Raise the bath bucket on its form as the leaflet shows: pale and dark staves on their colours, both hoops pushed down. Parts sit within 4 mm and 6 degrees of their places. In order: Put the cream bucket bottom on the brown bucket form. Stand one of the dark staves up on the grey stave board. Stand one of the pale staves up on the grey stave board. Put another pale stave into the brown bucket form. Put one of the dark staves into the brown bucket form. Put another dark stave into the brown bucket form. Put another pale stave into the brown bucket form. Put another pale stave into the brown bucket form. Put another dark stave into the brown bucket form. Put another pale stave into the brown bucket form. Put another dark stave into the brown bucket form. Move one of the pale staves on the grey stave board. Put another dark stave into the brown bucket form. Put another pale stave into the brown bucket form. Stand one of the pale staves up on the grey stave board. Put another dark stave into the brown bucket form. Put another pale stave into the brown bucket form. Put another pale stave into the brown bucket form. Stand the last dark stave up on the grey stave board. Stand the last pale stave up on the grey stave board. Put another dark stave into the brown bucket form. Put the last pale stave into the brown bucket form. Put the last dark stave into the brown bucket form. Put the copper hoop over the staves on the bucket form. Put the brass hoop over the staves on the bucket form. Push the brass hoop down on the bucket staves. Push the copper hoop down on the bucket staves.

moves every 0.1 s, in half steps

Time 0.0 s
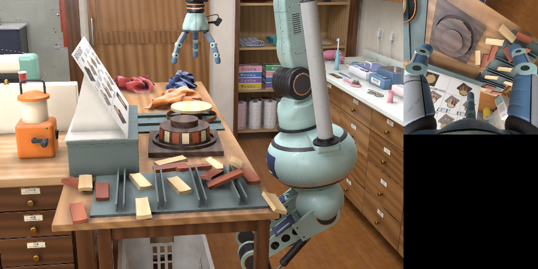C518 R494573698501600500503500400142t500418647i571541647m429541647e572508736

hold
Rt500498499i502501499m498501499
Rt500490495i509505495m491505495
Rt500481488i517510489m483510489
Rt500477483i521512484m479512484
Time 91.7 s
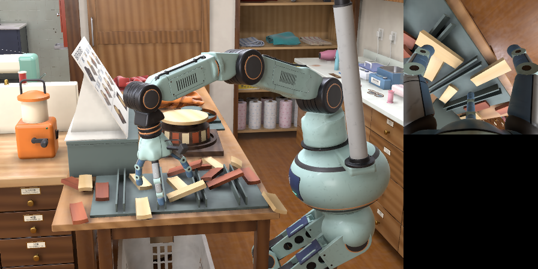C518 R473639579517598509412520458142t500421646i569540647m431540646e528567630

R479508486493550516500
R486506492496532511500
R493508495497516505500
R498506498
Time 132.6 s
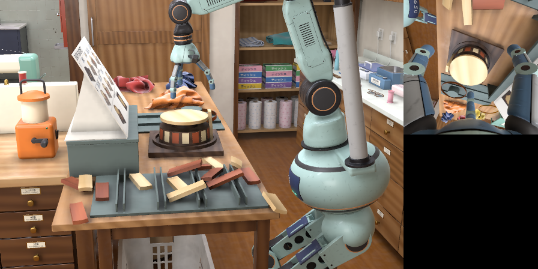C518 R488596686510599509401509506142t500421646i569539647m431539647e567512683

R496502468495430497500
R494500469495430497500
R492500469495430497500
R490498467495430497500
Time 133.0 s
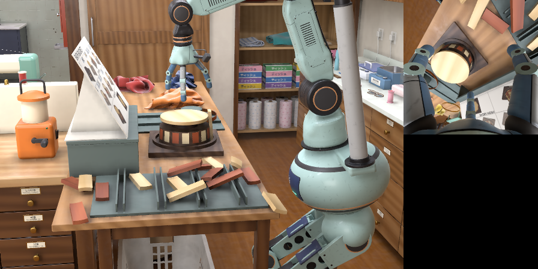C518 R487596679507599510412511454142t500421646i569539647m431539647e567512682

R485498466495430497500
R481498465498428498500
R479498463498430498500
R476496460498430498500
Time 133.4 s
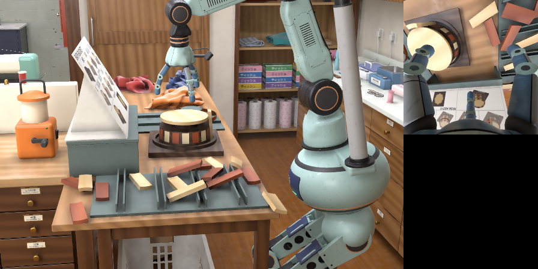C518 R483596671504599510448511415142t500421646i569539647m431539647e564513680

R472496459498430500500
R467498457498430500500
R463496454498430502500
R456496452500428502500
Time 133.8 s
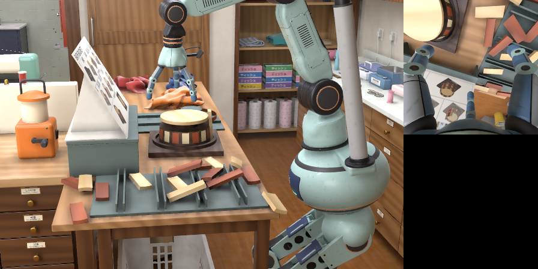C518 R476595662498600510497510401142t500421646i569539647m431539647e560515678

R450496444501426504500
R445498439501424506500
R438500433503422506500
R433502428503422507500
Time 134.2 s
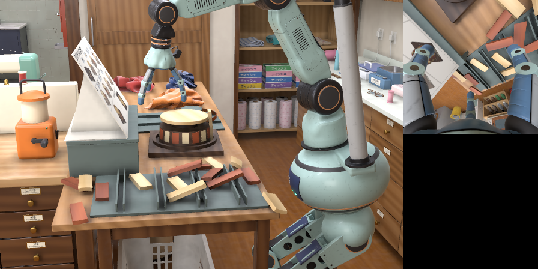C518 R462594647490599508558512419142t500421646i569539647m431539647e548522671

R428504422504424509500
R425504419504426511500
R424508413507428513500
R424514411507432515500
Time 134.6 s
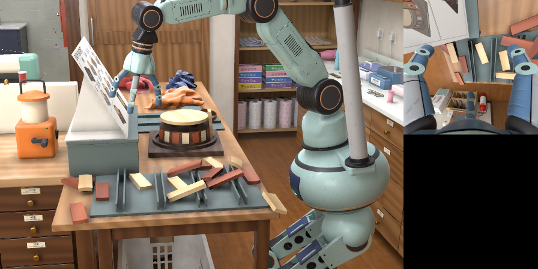C518 R447595631481598504588519456142t500421646i569539647m431539647e539530664

R424518411507436515500
R425524411505442517500
R426532413506448519500
R431540420504456520500
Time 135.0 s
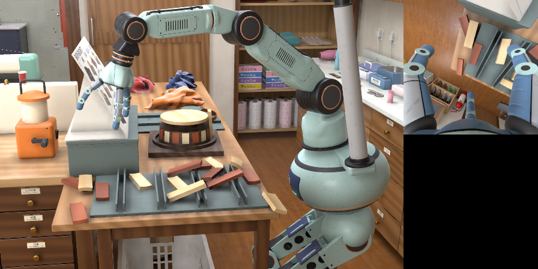C518 R431600612470595498595530499142t500421646i569539647m431539647e528546653

R440552430503464518500
R460578453500478512500
R479604478499490506500
R493618495
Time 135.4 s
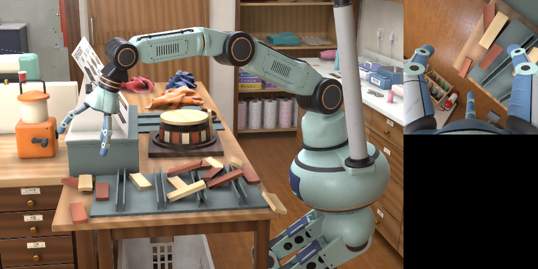C518 R422617601463593493591538517142t500421646i569539647m431539647e522558647

R498618500498500502500
R500594502
R500564502
R500532500
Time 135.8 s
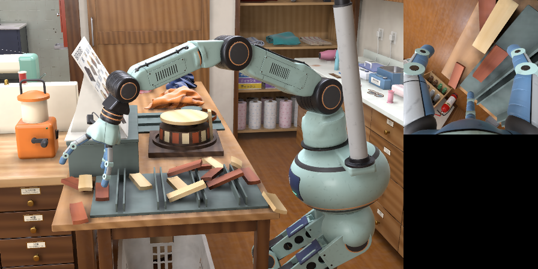C518 R422637601462592493591539517142t500421646i569539647m431539647e520561647

R500514500
hold
hold
hold
R500502500
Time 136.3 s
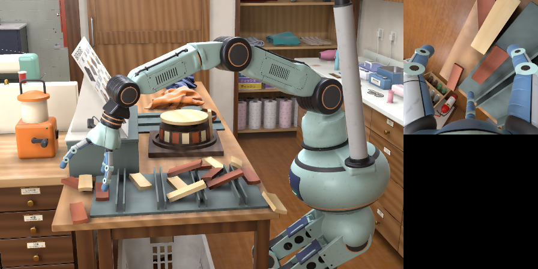C518 R422639601462592493591539517142t500421646i569539647m431539647e520561647

R500506502
R499510504
R499512504
R498512502
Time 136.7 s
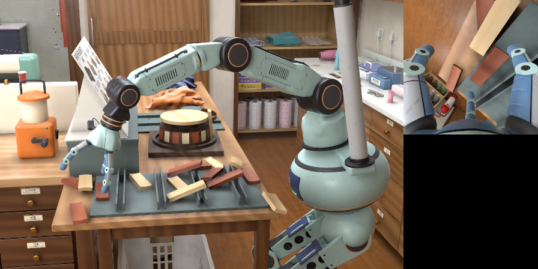C518 R422641602462592493591539517142t500421646i569539647m431539647e520562647

R498512502
R498512502
R499512504
R498510502500502500500
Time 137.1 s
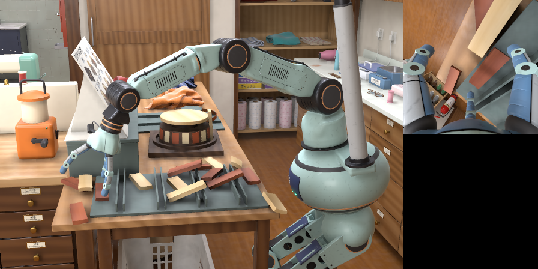C518 R421643602462592493591539517142t500421646i569539647m431539647e519563647

R500510502
R500510500
R500510500
R498510500
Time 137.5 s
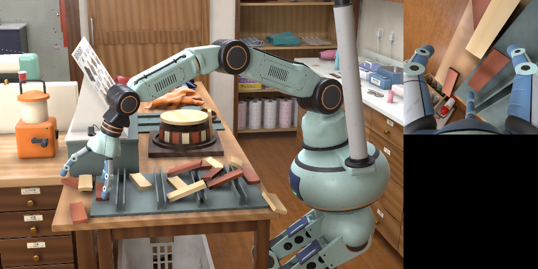C518 R421645603462592493591539516142t500421646i569539647m431539647e519564647

R500512500
R500510500
R500510500
R500508500
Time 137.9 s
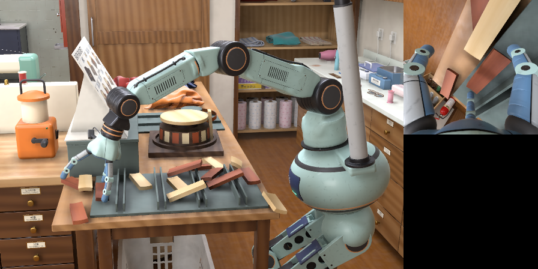C518 R421648603462592493591539516142t500421646i569539647m431539647e519565647

R500506500
R500506500
R500508500
R500500500i499501499
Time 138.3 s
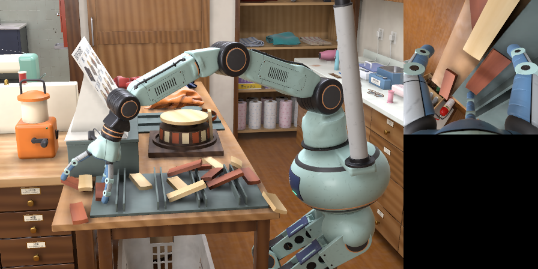C518 R422648603462592493591539516142t500421646i569539647m431539647e518565646

hold
Rm500501499
Rm500501500
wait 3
R500498500t500506500i494496501m505497500
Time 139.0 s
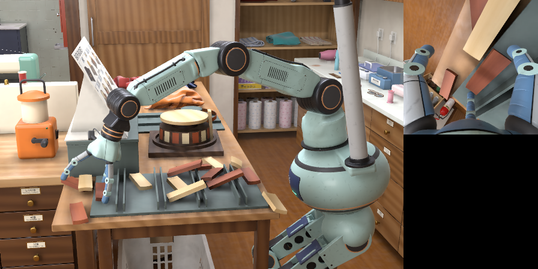C518 R421648603462592493591539516142t500421647i568540646m431540647e519565647

Rt500512500i489493501m510494500
R500500500t500512500i490494500
Rt500507500i496498500m503498500
Rt500495501i498500501
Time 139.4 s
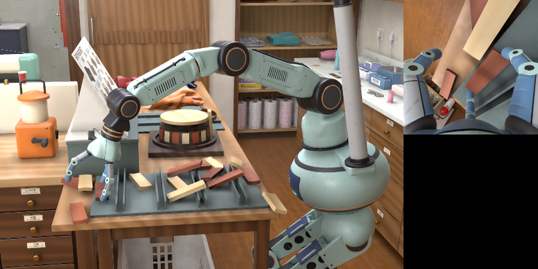C518 R421648603462592493591539516123t500434647i561534646m437535647e519565647

Rt500497501i493497502m507497502
Rt500503502i487493503m513494503
Rt500507501i486493502m514493502
Rm513494502
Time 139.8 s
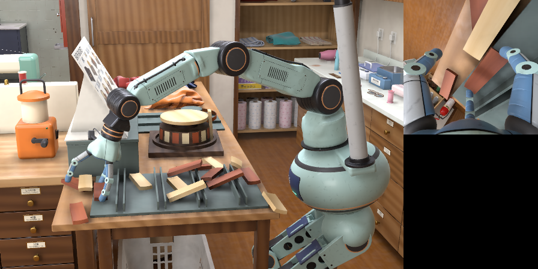C518 R421648603462592493591539516118t500435649i560531648m439531647e519565647

Rm513496502
hold
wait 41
R500502500
hold
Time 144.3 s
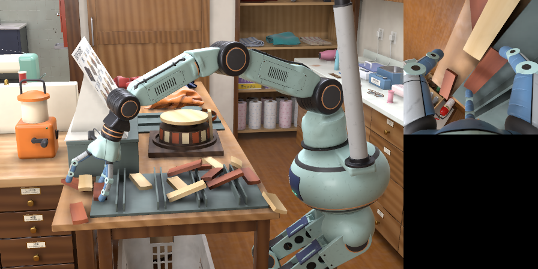C518 R421648603462592493591539516117t500436649i560530648m439531648e519565647

hold
hold
R500494500
R500484500
R500470500
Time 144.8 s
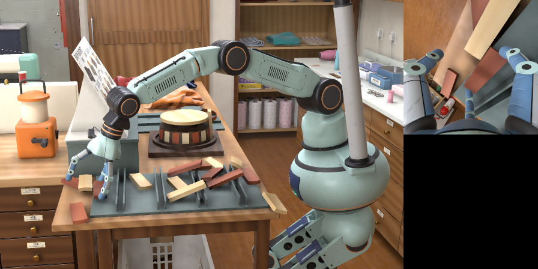C518 R421646603462592493591539516117t500436649i560530648m439531648e519564647

R502460500500504500500
R506460499498522500500
R509464496498542498500
R513474493496556499500
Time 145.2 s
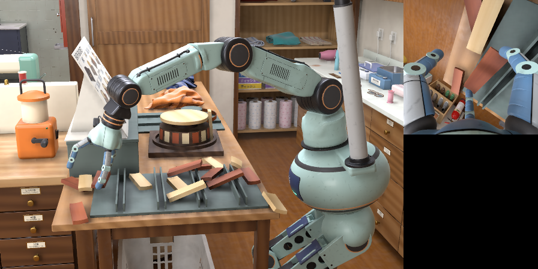C518 R423638602461592500592538496117t500436649i560530648m439531648e521562646

R515480493496562501500
R517480495496564501500
R520478496496566501500
R529480504496566501500
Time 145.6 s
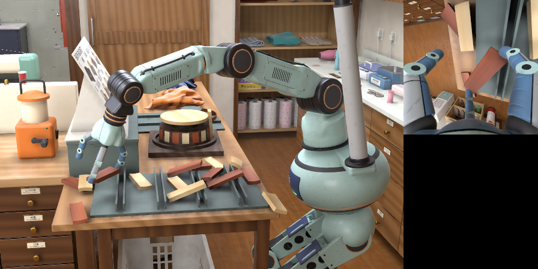C518 R427634602464592515579538452117t500436649i560530648m439531648e522565640

R538480509496568501500
R542480514496568501500
R543480514498566502500
R545484514498566502500
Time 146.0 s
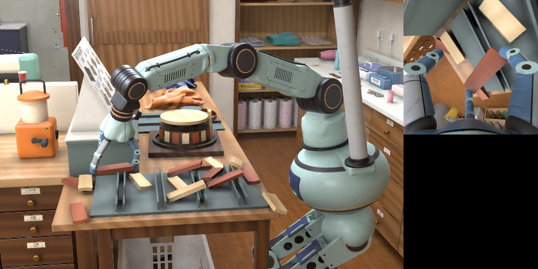C518 R436629605474592529546538420117t500436649i560530648m439531648e524565637

R547488513498566502500
R547492511498566502500
R547498509498568502500
R549502509498568502500
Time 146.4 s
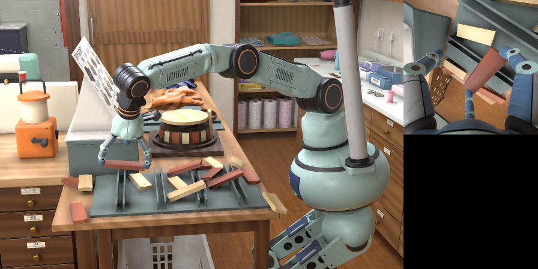C518 R447628608488592537500537407117t500436649i560530648m439531648e525565636

R547502509498566502500
R544500508498566502500
R542500506500566502500
R542502504502568502500
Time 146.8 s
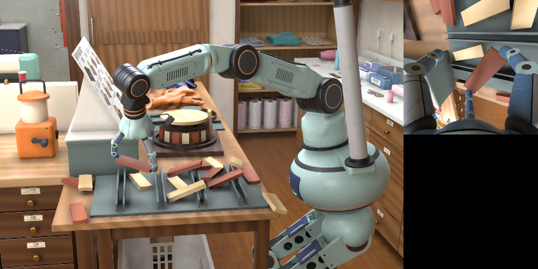C518 R457628609504592539454537419117t500436649i560530648m439531648e524565636

R540502504500566502500
R535502501500566502500
R532500498502566502500
R529500494502566502500
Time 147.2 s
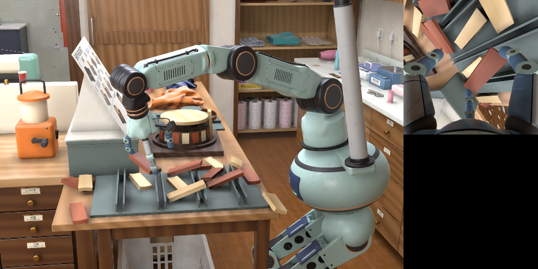C518 R465628609521592534420536452117t500436649i560530648m439531648e523566637

R527500493502566502500
R525500491504566501500
R520502490504566501500
R513500485502566500500
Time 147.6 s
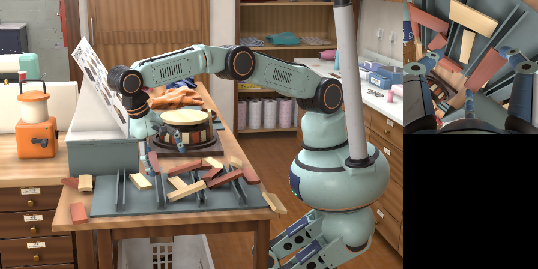C518 R470628606534591523407535496117t500436649i560530648m439531648e522566639

R511500482502568500500
R506502480504568499500
R504502479504566499500
R496508478502566500500
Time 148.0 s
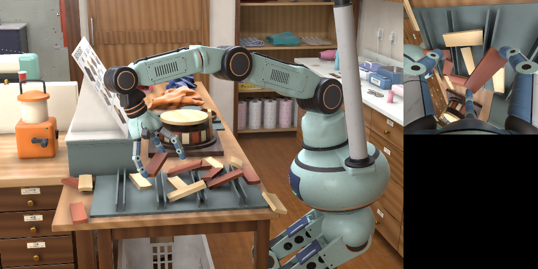C518 R472628601542591507417535543117t500436649i560530648m439531648e520567641

R486512478502566500500
R481518475502566498500
R479520474502568498500
R479520476502568498500
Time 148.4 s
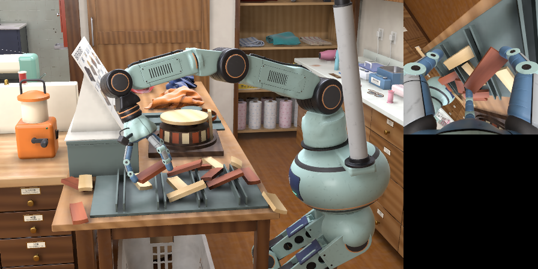C518 R467632595541590488449534579117t500436649i560530648m439531648e518569644

R482518479502566498500
R488518482501564496500
R491520483501566496500
R491520485500566498500
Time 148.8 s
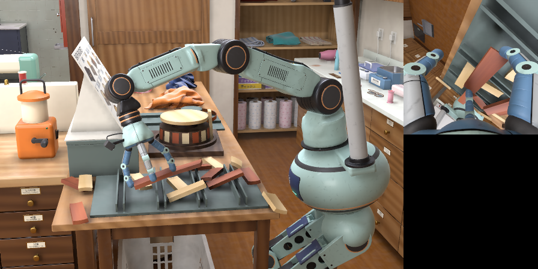C518 R464637590532589468499534594117t500436649i560530648m439531648e520561649

R493520487500562498500
R496518491500544498500
R499516494500526500500
R500512498500512500500
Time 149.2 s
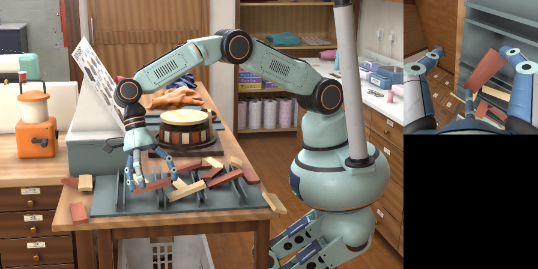C518 R464640588525589462521534592117t500436649i560530648m439531648e521556650

R500510500
hold
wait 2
R500500500
R498504500
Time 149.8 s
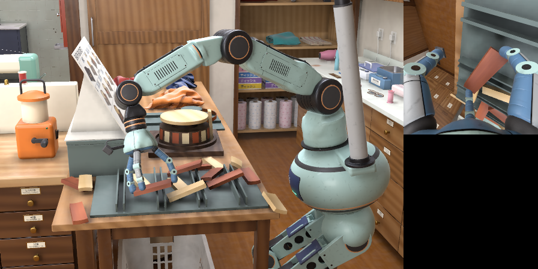C518 R464641589525589461522534592117t500436649i560530648m439531648e521557650

R496506501
R496508503
R496506503
R498506500
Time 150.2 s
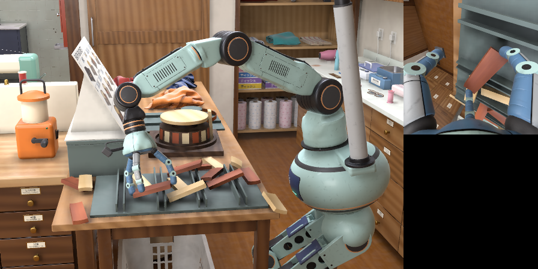C518 R463643589525589462522534592117t500436649i560530648m439531648e520558650

R498506500
R500506500
R500500500
hold
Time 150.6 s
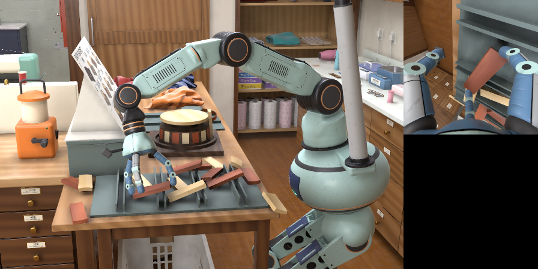C518 R463644589525589462522534592117t500436649i560530648m438530648e520558650

hold
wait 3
Ri488497502m512497502
Rt500497500i492499502m509499502
Rt500491499i500504501m501504501
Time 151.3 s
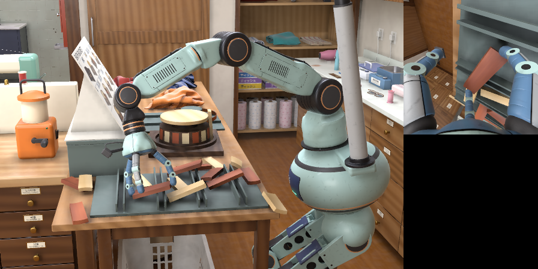C518 R463644589525589462521534592118t500434649i560530648m438530648e520558650

Rt500487498i507508499m494507499
Ri507508498m494508498
Ri506507498m495506498
Ri503503499m498503499
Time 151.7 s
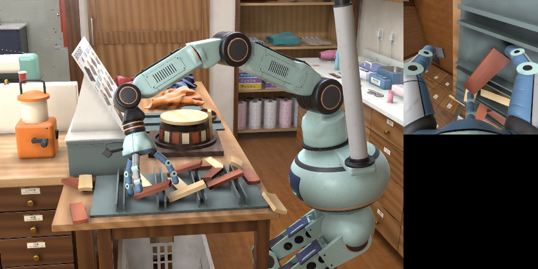C518 R463643589525589462521534592138t500423647i566538647m433538646e520558650

hold
Ri502502499
hold
hold
Ri502503499
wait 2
R500500500
R498496500
R498492500i502502499
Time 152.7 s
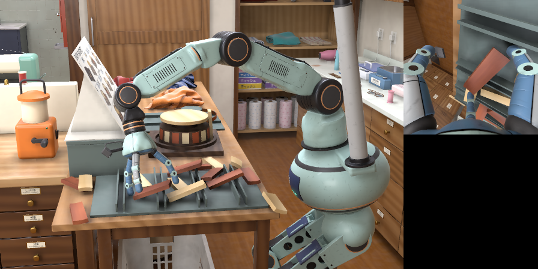C518 R462643589525589462521534592140t500422647i568540646m433539646e520558650

R494478501i500499500
R492462502t500505500i495496501m505497500
R497446507502494502500t500512500i488492501m511494500
R509438515505484505500t500511500m511494500
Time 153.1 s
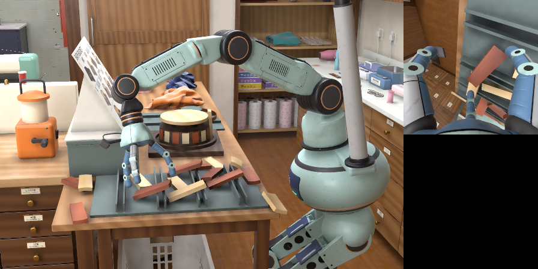C518 R462636590525589462520533592128t500428647i563537647m438536647e521556651

R530454527512466512500t500508500i490494500m511494500
R547476540518448519500t500505500i490494500m511494500
R548492546520438520500t500504500i490494500m511494500
R542496547522432518500t500505500i490494500m511494500
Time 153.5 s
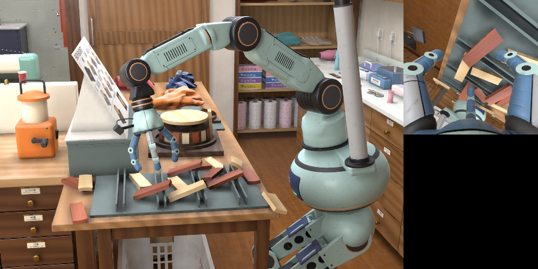C518 R469629598523595481484523596102t500438647i550529647m452528646e528546652

R535498546523430516500t500507500i490494500m511494500
R531498545523430516500t500509500i490494500m510493500
R525498544523428514500t500509500i490494500m510494500
R518496541523426512500t500509500i490494500m504497500
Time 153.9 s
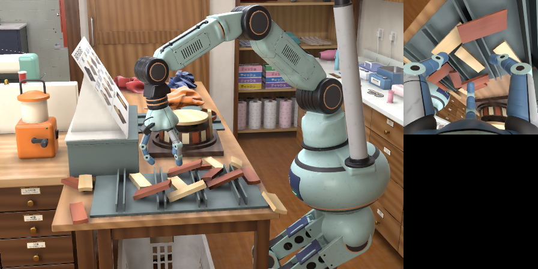C518 R476628608515599507436504576077t500447647i538522647m464521646e535539651

R511492537524426510500t500508500i495498500m504498500
R507490533526426507500t500511500i496498500m503498500
R502488530525428505500t500508500i499500500m501500500
R499486525525430503500t500506499i490494498m509495498
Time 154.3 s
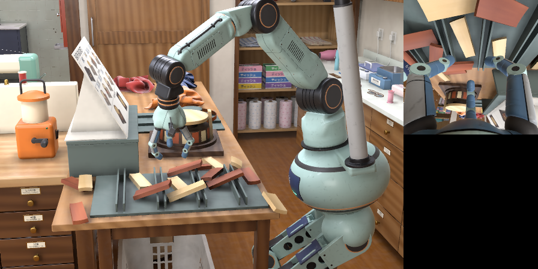C518 R477626617499596528405490531062t500459647i533519647m467519647e540534650

R496486521527430503500t500504500i499499500m501499500
R493484516529432502500t500508498i492495497m508495498
R490484510531434500500t500502500i503502500m497501501
R487482507532434498500i503502501m497502501
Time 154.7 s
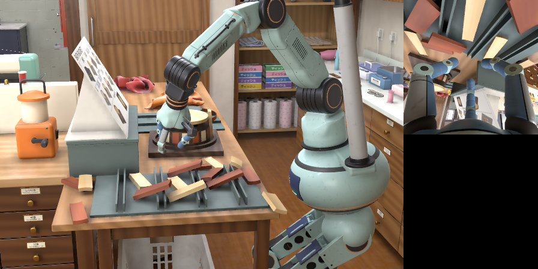C518 R475623621480589541403489478048t500466646i526515645m473515645e545531650

R488482502534434497500t500498501
R487482498536434497500
R488484492536436497500
R488484488538436497500
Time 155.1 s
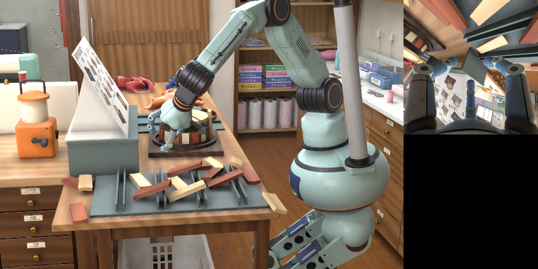C518 R471619621460578548426503433056t500464647i531518647m469518647e548529648

R488484482542438494500
R490484478544438494500
R493488473544440495500
R496490470546438495500
